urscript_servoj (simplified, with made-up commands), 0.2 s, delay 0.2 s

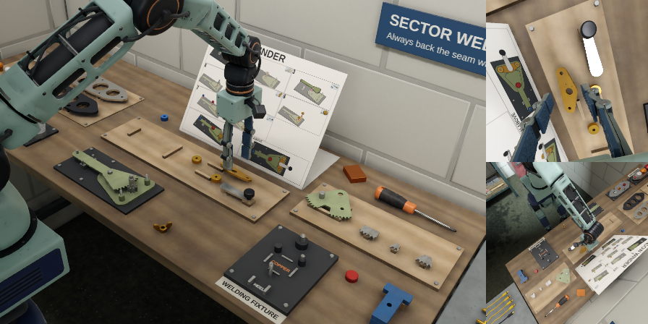R joints 19 53 23 79 -24 53 -76, 618 -45 68, 0 0 -100, -100 5 0, 55. Torso joints 428. Base. Camera -213 -705 798, 65 50 -58, 63 -77 4
servoj([0.3278, 0.9192, 0.4075, 1.3872, -0.4119, 0.9178, -1.3352])
rq_move(154)
set_torso([0.428])
set_base([0.000, 0.000, 0.0000])

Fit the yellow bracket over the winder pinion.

servoj([0.3207, 0.9774, 0.4063, 1.3734, -0.4437, 0.8797, -1.2696])
set_torso([0.427])
set_base([0.000, 0.000, 0.0001])
